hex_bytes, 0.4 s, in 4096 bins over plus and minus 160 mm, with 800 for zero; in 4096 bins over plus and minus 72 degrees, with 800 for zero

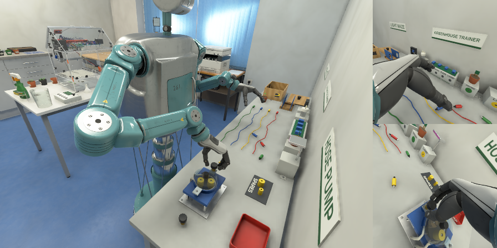R 123 466 511, -1 100 0, 98 1 -21, 33, tips 15 23 124, 24 70 126, 7 71 125. L 403 373 933, 33 63 -70, -93 11 -34, 96, tips 15 12 123, 21 -106 124, 4 -106 125. Base. Camera 575, 2 49 87, 100 -4 0

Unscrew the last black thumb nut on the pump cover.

8098067F57F8809CB8CB17FF8518008017888018007AB7FF800800800800800800000800800800800800800800800800800800800
